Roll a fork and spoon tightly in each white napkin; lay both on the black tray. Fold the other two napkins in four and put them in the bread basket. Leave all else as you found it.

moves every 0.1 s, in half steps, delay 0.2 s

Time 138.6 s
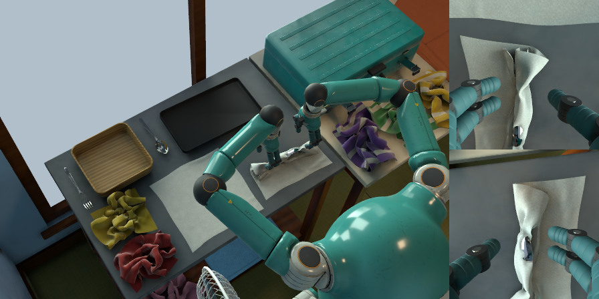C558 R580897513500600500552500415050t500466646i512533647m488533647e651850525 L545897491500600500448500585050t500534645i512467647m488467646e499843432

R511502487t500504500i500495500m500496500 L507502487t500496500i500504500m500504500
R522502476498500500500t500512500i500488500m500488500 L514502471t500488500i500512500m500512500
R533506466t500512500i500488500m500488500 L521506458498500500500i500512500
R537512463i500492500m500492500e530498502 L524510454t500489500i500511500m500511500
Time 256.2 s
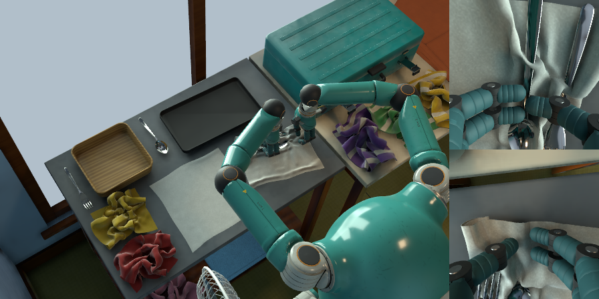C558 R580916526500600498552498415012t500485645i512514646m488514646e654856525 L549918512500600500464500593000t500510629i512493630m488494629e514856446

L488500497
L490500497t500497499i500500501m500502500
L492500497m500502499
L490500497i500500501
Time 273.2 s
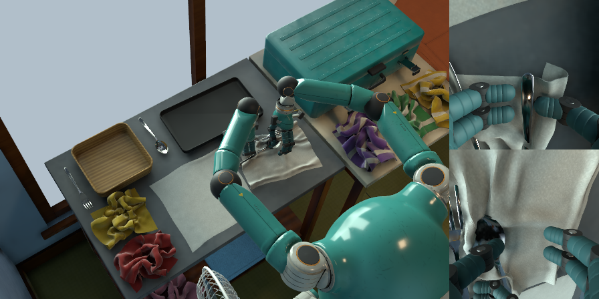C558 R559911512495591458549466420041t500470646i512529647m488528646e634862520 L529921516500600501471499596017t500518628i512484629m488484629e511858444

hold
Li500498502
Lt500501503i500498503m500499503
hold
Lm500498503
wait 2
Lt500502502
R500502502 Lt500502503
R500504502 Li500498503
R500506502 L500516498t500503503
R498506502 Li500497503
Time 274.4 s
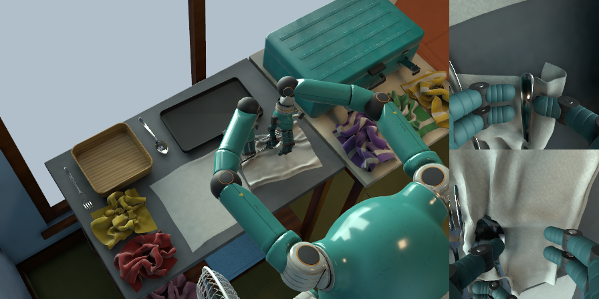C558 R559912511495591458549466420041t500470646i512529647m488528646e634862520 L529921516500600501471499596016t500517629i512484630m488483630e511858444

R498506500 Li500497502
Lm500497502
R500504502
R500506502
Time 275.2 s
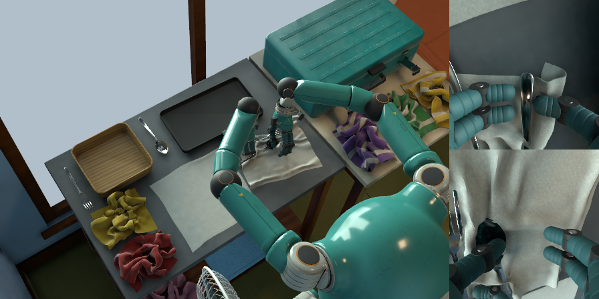C558 R559913511494591458549466420040t500472645i512529647m488528646e634863520 L529921516500600501471499596017t500517630i512483631m488483631e511858444

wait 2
Rt500498501
Lm500496503
Rt500497501
Lt500503503i500496503
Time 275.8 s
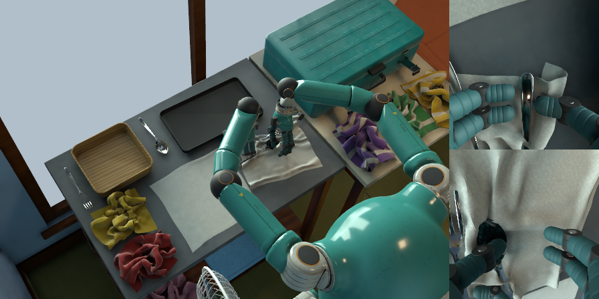C558 R559913512494591458549466420039t500472645i512529647m488528646e634863520 L529921516500600501471499596018t500518629i512483630m488484630e511858444

hold
Rt500496501
hold
R504506500
R508506503t500496501
R510508503
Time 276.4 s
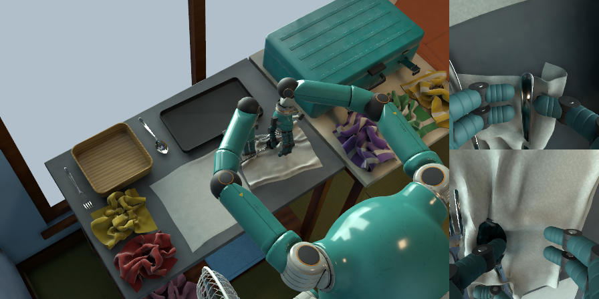C558 R559913512494591458549466420039t500472645i512529647m488528646e634863520 L529921516500600501471499596018t500518629i512483631m488483631e511858444

R510508503t500496501 Lm500495503
R510508503
R512508503
R512508503
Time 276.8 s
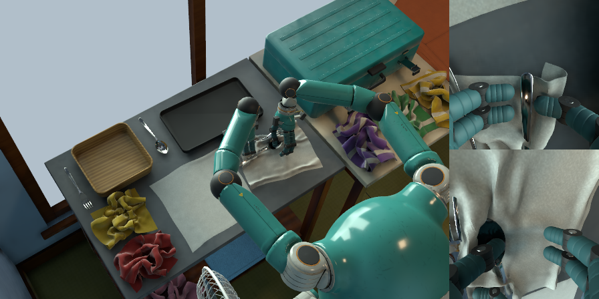C558 R561913512494591459549467419041t500470646i512529647m488528646e636863521 L529921516500600501471499596018t500518630i512483631m488483631e511858444

R512508503
R512508503t500498500
R512508503
R512508501
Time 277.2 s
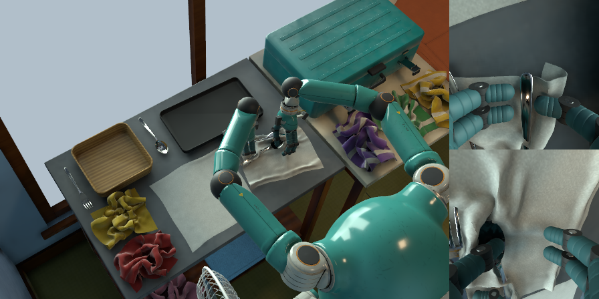C558 R563913512494591459549467419041t500470646i512529647m488528646e638863521 L529921516500600501471499596018t500518630i512483631m488483631e511858444

R512508501
R512508503
R512508503t500499501 Lm500496502
R512508503
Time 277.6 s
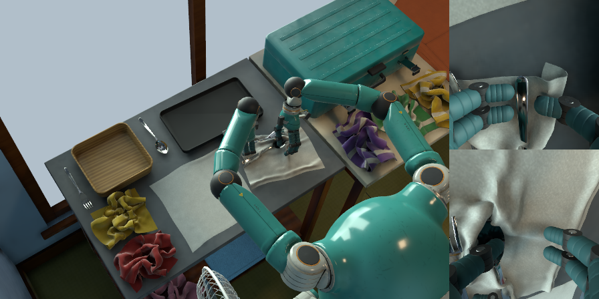C558 R565913513494591459549467419041t500470645i512529647m488528646e640863522 L529921516500600501471499596018t500518630i512483631m488483631e511858444

R510508503
Rt500499500
hold
Rt500499500
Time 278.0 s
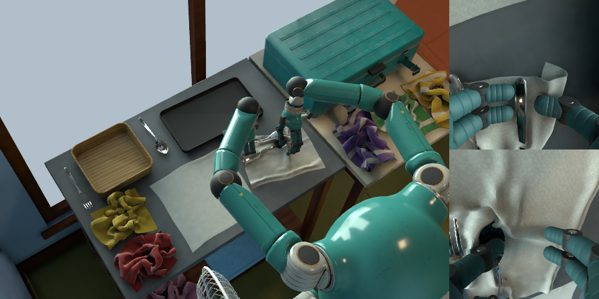C558 R566913513494591459549467420041t500470646i512529647m488528646e642863522 L529921516500600501471499596018t500518630i512483631m488482631e511858444

Li500497502
Rt500500501
Rt500499501i500496500m500497501 L500516498
R500494500t500499500i500488500m500489500 L500504498
R496480498t500499500i500488500m500488500 L500488498m500497502
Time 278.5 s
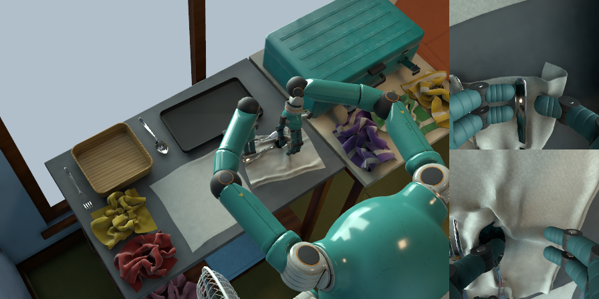C558 R566913513494591459549467420041t500471645i512529647m488528646e642863522 L529921516500600501471499596018t500518630i512483631m488482631e511858444

R492468499i500488500m500487500 L500470500500502498500t500503502i500498502
R492466503t500507499i500499499m500499499 L502456500500500498500t500500499i500501499m500502499
R501476512510498499500t500503500i500497500m500498500 L504458496496494496500t500498498i500502498
R512488523518496499500t500510500i500497500m500497500 L507464492493486489500i500503498m500503498
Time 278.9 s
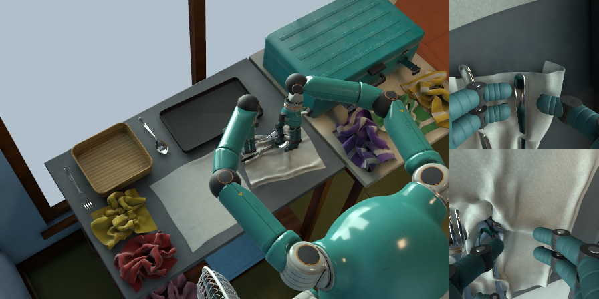C558 R565908513494591458549466420029t500470646i512516647m488516647e641862522 L529917516501600500472500596024t500521632i512480633m488480632e510856444

R523494536522498500500t500511500 L511472487489482487500t500498499m500502499
R530496546524498500500t500509500i500499500m500499500 L516476481489482485500
R532496549524498498500t500506498i500494498m500494498 L522478480489484485500
R528500548524498496500t500502500i500499500m500499500e524480504 L522480478489484485500
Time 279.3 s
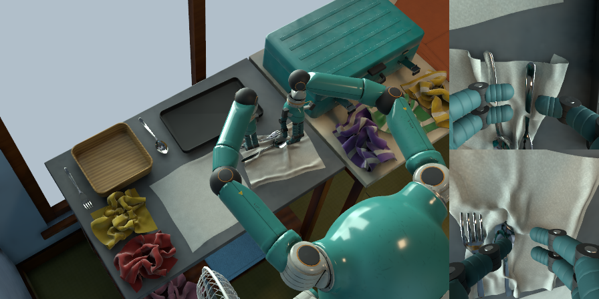C558 R569906519495595470550476417016t500481645i512514647m488514647e643858523 L531909514508600495463507593019t500519630i512483631m488482631e511853444

R521506546525498494500t500503499i500497499m500497499e510480503 L530484480489484483500
R517510545525498492500t500508497i500494498m500494498e504484500 L536488481489484481500
R511512537521498494500t500501501i500501501m500501501 L533494485491488483500
R508508527514498495500t500501500i500499500m500499500 L527494490495492488500
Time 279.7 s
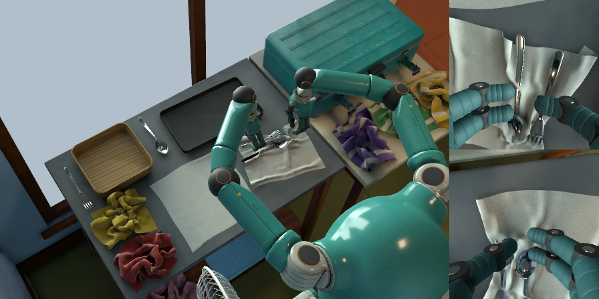C558 R574906530499599488551490414009t500485645i512511646m488511646e647854524 L537905509521597489453519586018t500518630i512483631m488483631e509853443

R505508514t500497502i500504501m500504501 L515500493496496494500
R501504508502500498500 L504500498498498498500
R502504504500500500500m500503501
hold
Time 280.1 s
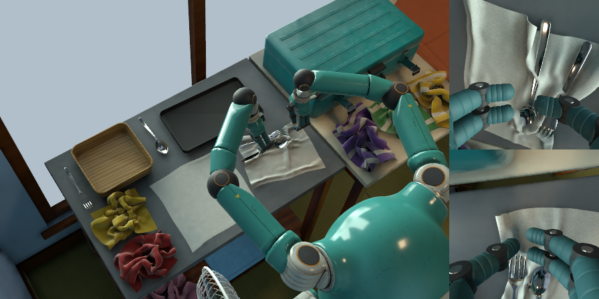C558 R576907534503600497551496414007t500487645i512511646m488511646e647853524 L542904507528595487451526583018t500518630i512483631m488483631e509854442

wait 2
Lt500501502i500498502m500499502
Lt500512510i500488510m500488510
Lt500530517i500467517m500468517
L502500500t500546514i500452514m500452514
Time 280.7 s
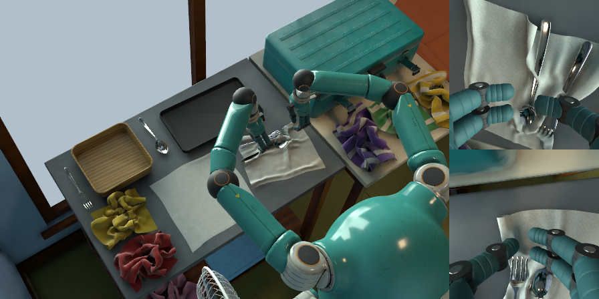C558 R576908535504600498551497414010t500486645i512512646m488513647e646852524 L542904507528595487450526583020t500519631i512482632m488482632e509854442

Lt500542507i500455506m500455506
hold
Lt500515498i500487498m500487498
hold
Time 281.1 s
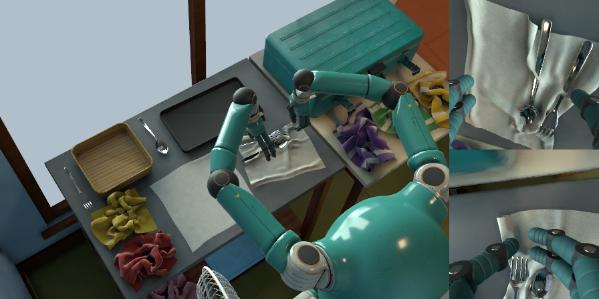C558 R576908535504600498551497414010t500486645i512512646m488513647e646852524 L542904507528595487450526583114t500565648i512434648m488434648e509854442

Lt500504499
hold
Lt500493500i500508500m500508500
L504500500t500488500i500512500m500512500
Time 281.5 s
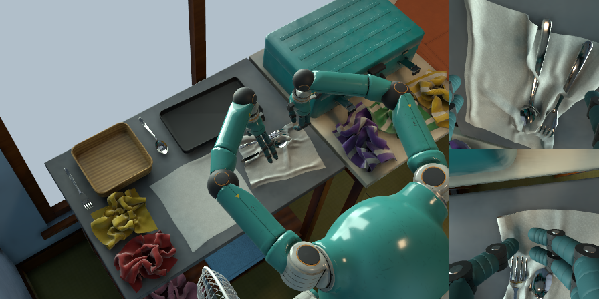C558 R576908535504600498551497414010t500486645i512512646m488513647e646852524 L542904507528595487450526583126t500575646i512426647m488426647e509854442

L506500502498500498500i500511500m500512500
L508500503t500491499i500511499m500511499
L510500503t500493500i500511500m500511500
L510498501t500494500i500511500m500511500
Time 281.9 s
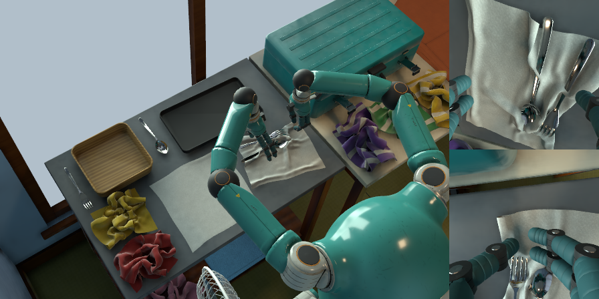C558 R576908535504600498551497414010t500486645i512512646m488513647e646852524 L543904507529595486451527583108t500563646i512438647m488438647e509854443

L510498501498500498500t500494500i500512500m500512500
L510498501t500494500i500512500m500512500
L510500503t500493500i500512500m500512500
L510500503t500492500i500512500m500512500
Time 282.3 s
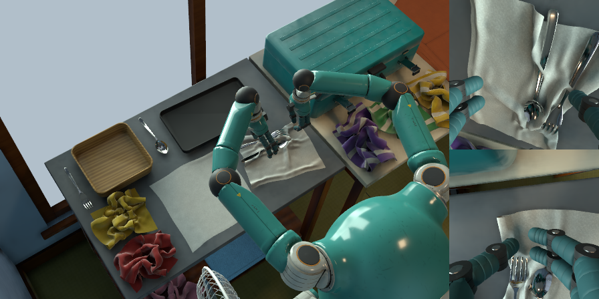C558 R576908535504600498551497414010t500486645i512512646m488513647e646852524 L545904507530594486451528582087t500556646i512451647m488452647e510854443

L510500503498498498500t500491500i500512500m500512500
L510498501t500491500i500512500m500512500
L510498501t500491500i500505500m500505500
L510498501500500498500t500491500i500505500m500505500
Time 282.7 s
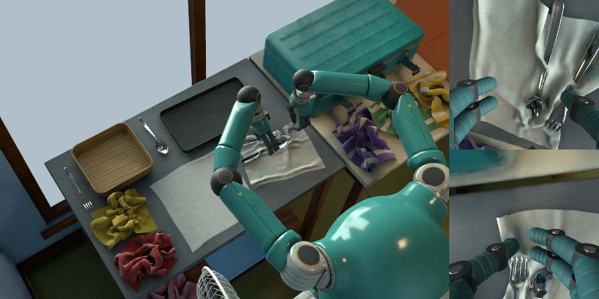C558 R576908535504600498551497414010t500486645i512512646m488513647e646852524 L547903508531594485451529582064t500547646i512465647m488465647e511854444

L510500503498500498500t500489500i500503500
L510500503i500501500m500501500
L510498501t500496499i500505499m500504499
L510498501500500498500t500497500i500501500m500501500
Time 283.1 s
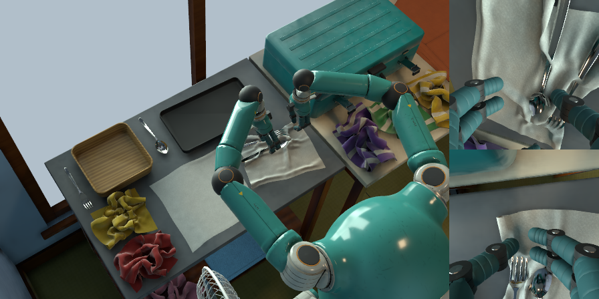C558 R576908535504600498551496414010t500486645i512512646m488513647e646852524 L549903508532593484451531582047t500535646i512471647m488471647e512855445

L510498503498500498500t500496499i500502499m500502499
L510500503t500491498i500505499m500505499
L510500501t500498500i500501500m500501500
L510500501500500498500i500498501m500498501
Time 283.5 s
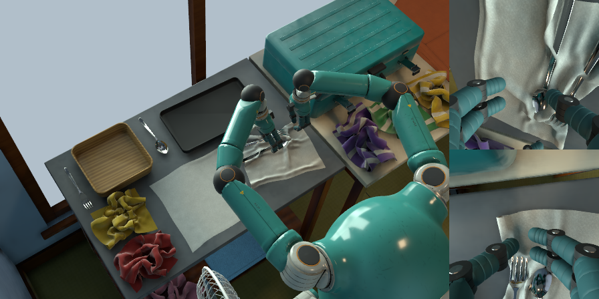C558 R576908535504600498551496414010t500486645i512512646m488513647e646852524 L551903508533593483451532581040t500531645i512473646m488473646e513855446

L510498503498500498500i500497501m500497501
L508498503498498498500
L510498501
L510500501498500498500
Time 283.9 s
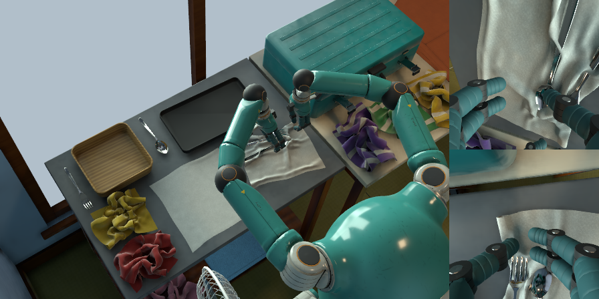C558 R576908535504600498551496414010t500486645i512512646m488513647e646852524 L553902508534592483452533581039t500529645i512473647m488473647e514855446

L510500503
L508500503
hold
hold
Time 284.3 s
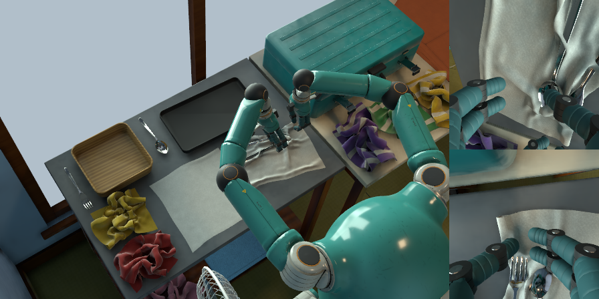C558 R576908535504600498551496414010t500486645i512512646m488513647e646852524 L555902509535592482452534580039t500529646i512473647m488473647e515855447

L500500500
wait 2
R494500498498500500500 L508504503502498494500
R488498493500500498500 L513508507507494488500
R483496491502498496500 L515512507509492483500
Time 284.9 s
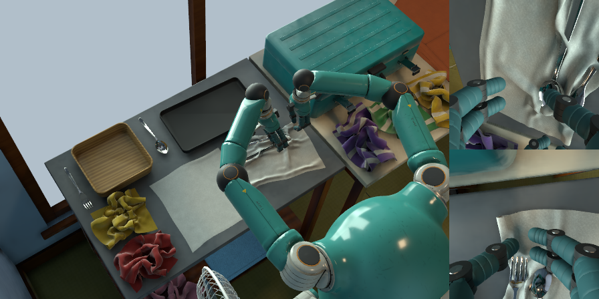C558 R576908535504600498551496414010t500486645i512512646m488513647e646852524 L556902509536592482452534581039t500529646i512473647m488473647e515855447

R485498491504498494500 L517514507512492481500
R488504495 L517518509509494487500
R496510500502500498500 L515520509505498492500
R500522502 L513524509
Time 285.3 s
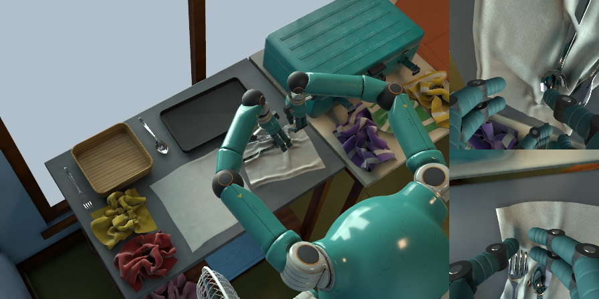C558 R573907533507600500552496415010t500486645i512512646m488513647e642852523 L560905510547588491451535580039t500529646i512473647m488473647e512859445

R500530504 L510526507
R498530504 L506522504
R498524502 L504516502
R500514500 L502510500
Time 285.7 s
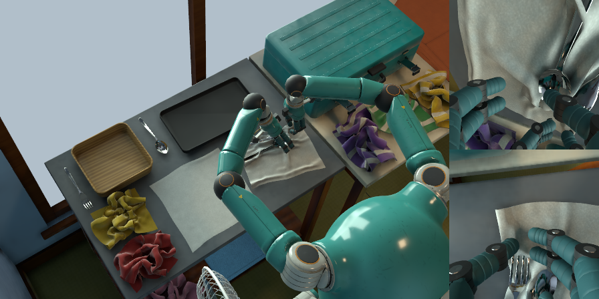C558 R572912534508600501552496415010t500486645i512512646m488513647e641854523 L563910512549587492452535580039t500529646i512473647m488473647e513863445

hold
hold
hold
R500504500
R500508500
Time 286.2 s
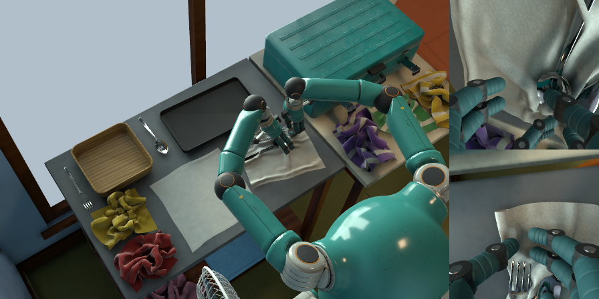C558 R572915534508600501552496415010t500486645i512512646m488513647e641856522 L563911512549587492452535580039t500529646i512473647m488473647e514864445

R500512500
R500514500
R500516500
R500518500t500499501
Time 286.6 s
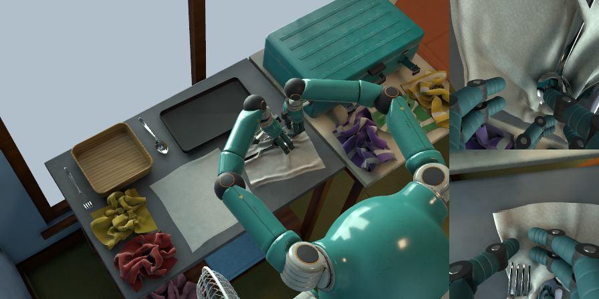C558 R572916534508600501552497415009t500486645i512512646m488513647e641856522 L563911512549587492452535580039t500529646i512473647m488473647e514864445

hold
Rm500499500
hold
R502516498t500498502
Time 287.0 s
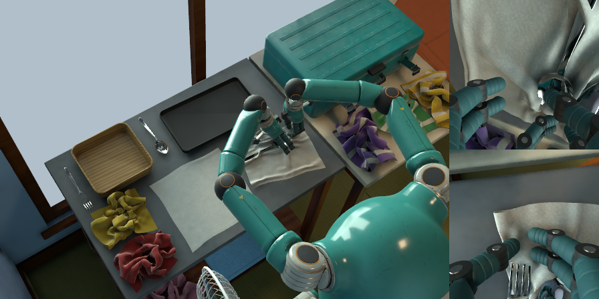C558 R572916534507600501552497415009t500487645i512512646m488514646e641857522 L563911512549587492452534581039t500529646i512473647m488473647e514864445

Rt500497502
hold
Rt500496502
hold
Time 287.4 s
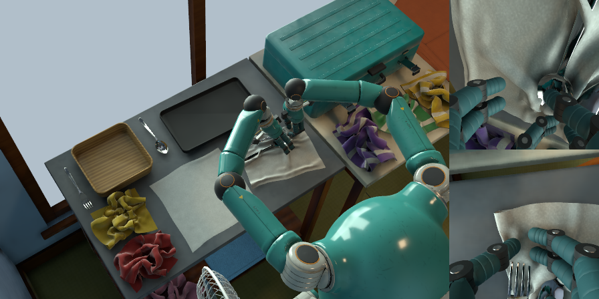C558 R572916534507600501552498414008t500488645i512512646m488513646e641857522 L563911512549587492452535580039t500529646i512473647m488473647e514864445

hold
Rt500495503m500499501
L500502502
L500504502
Rt500495502 L500506502
L498506502
Rt500494502 L498506502
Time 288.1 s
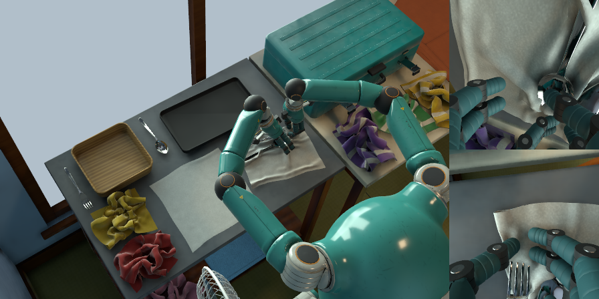C558 R572916534507600502552498414008t500487646i512512646m488512647e641857522 L563912512549587492452535581039t500529646i512473647m488473647e514864445

Rm500501500
R502516500 L500504500
L500506500
Rt500494502 L498506502
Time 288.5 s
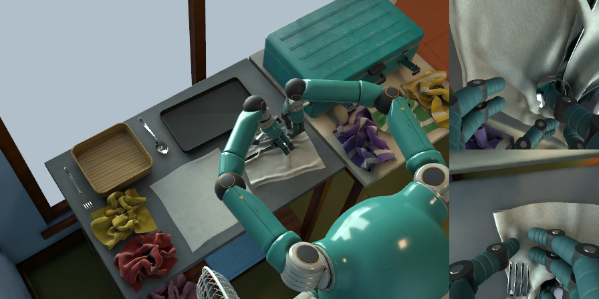C558 R572916534507600501552498414009t500487645i512512646m488512647e641857523 L563912512549587492452535581039t500529646i512473647m488473647e514864445

L498506502
hold
hold
R500516500t500493502m500501500
Rt500493503
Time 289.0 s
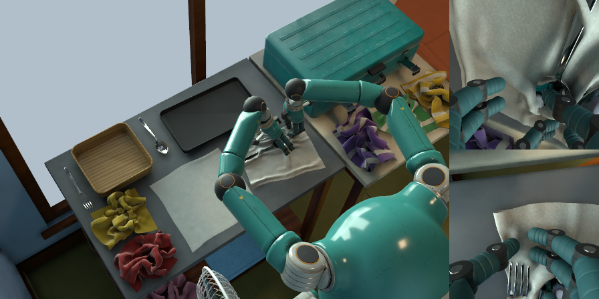C558 R572916534507600501552498415009t500487645i512512646m488512646e641857522 L563913512549587492452534581038t500528645i512473647m488473647e514865445

Rm500502500 Lt500503501
Rm500502501
L498504500
Rt500492503m500501501 L496506498t500504501
L494506494
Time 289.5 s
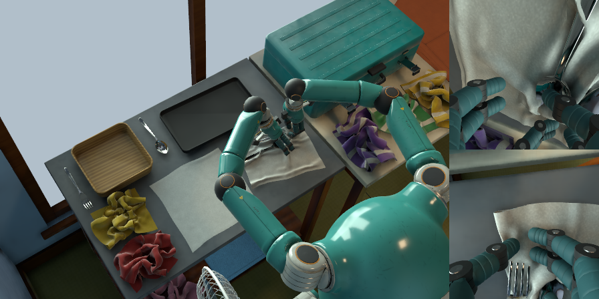C558 R572916534507600501552498414009t500487645i512512646m488513646e641857522 L563913512549587492452534581038t500528645i512473647m488473647e514865445

L493506491
L494504494
Rt500492503 L494504494t500504500
L494506494
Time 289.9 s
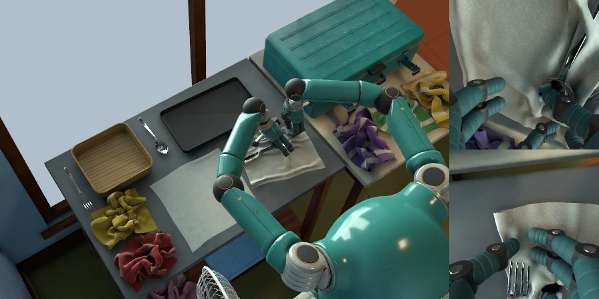C558 R572916534507600501552498414009t500487645i512512646m488513646e641857522 L562913511549587492452534581039t500528645i512473647m488473647e512865444

L493506491
Rt500491504 L493506491
L492506493t500503501
L494506494
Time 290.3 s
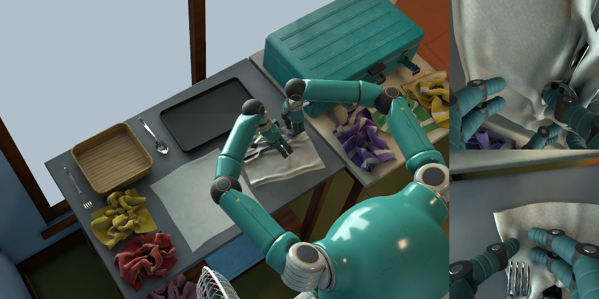C558 R572916534507600501552498414009t500487645i512512646m488513647e641857522 L561913509549587492452534581040t500530645i512473647m488473647e511865442

R502518500t500491503 L495506492
L493506491t500502501
L493506491
R500516500 L492508493t500501501
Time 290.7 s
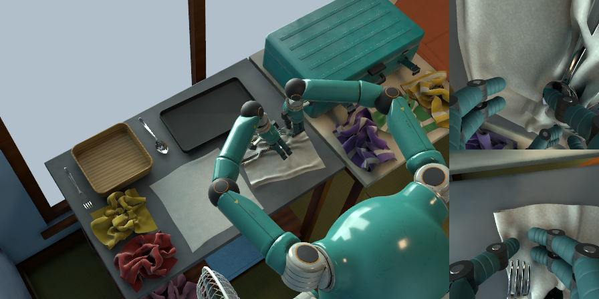C558 R572916534507600502552498414009t500486646i512512646m488514647e641857522 L561913508549587493452534581041t500530645i512473647m488473647e509866441

Rt500491503 L494508496
hold
Rm500499500 Lt500500501
Lt500499500
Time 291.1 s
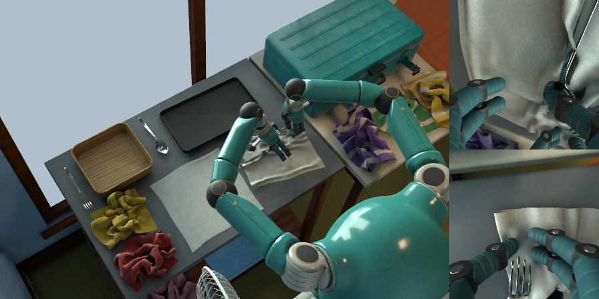C558 R572916534507600501552498414010t500486646i512512646m488514647e641857522 L560913507549587493452534581041t500531646i512473647m488473647e508866440

Rt500491502 L494508498
L492508495
Rt500492502 L490506495
L490506493
